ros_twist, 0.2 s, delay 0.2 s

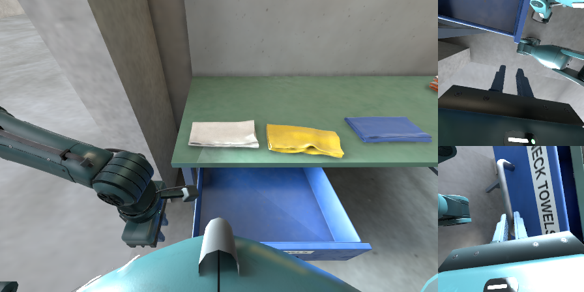R 201 -204 685, 69 45 -56, 63 1 78, 14. L 253 133 874, 0 -1 -100, -100 1 0, 24. Base. Head 0 45. Camera 111 0 1290, 71 0 -71, 0 -100 0

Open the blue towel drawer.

right_twist: {linear: {x: -0.027, y: 0.000, z: 0.000}, angular: {x: 0.00, y: 0.00, z: 0.00}}
right_gripper: {position: 0.000}
left_twist: {linear: {x: 0.000, y: 0.000, z: 0.000}, angular: {x: 0.00, y: 0.00, z: 0.00}}
left_gripper: {position: 0.024}
cmd_vel: {linear: {x: 0.000, y: 0.000}, angular: {z: 0.00}}
head: {pan: 0.00, tilt: 0.00}
